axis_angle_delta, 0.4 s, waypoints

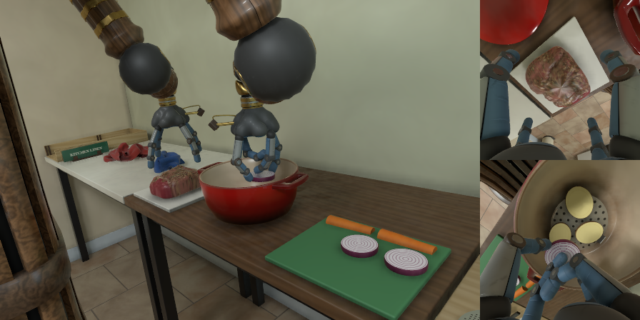R 496 41 137, -1 -1 -100, 100 8 -1, 69, tips 0 -37 176, -25 0 114, 1 52 179, 7 0 165. L 441 438 144, 0 0 -100, 23 -97 0, 195, tips 0 110 179, 110 0 179, 0 -110 179, -110 0 179. Base. Camera -51 -647 416, 56 79 -26, 79 -60 -11

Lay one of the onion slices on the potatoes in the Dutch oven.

right position: 0.0 0.4 -7.4; rotation: 0.05 -0.07 -1.00 7.5; gripper: 5.4; thumb: 0.0 0.6 -0.3; index: 0.0 0.0 -0.1; middle: 0.0 -1.0 -0.3; ring: 0.0 0.0 0.0
left position: 0.0 0.0 0.0
base: 0.0 0.0 0.0
